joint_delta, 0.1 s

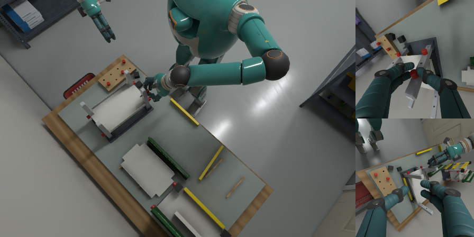R joints 144 69 -119 95 -21 59 138, 468 -90 316, 4 60 -80, 28 76 59, 23, tips 0 -21 145, 12 20 147, -12 20 147. L joints 122 78 -108 113 -59 40 111, 486 134 179, 26 -51 -82, 47 81 -36, 7, tips 0 13 145, 12 -9 145, -12 -13 147. Torso joints 473. Base. Camera 736 526 1092, -25 -23 -94, -70 72 1

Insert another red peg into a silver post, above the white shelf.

R500500500500500500500501t500500500i500500500m500500500 L501499500500497501496497t500500499i500500500m500503499 B500500500
